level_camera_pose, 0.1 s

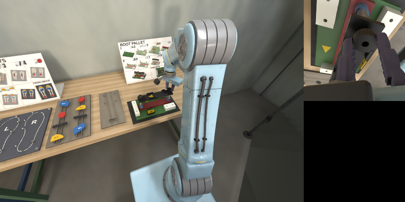R 98 460 550, 0 100 0, 77 0 -63, 26. Camera 1448, 0 73 69, 100 0 0
R524615388500600500577500437026

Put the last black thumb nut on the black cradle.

R526616388500600500538500407000
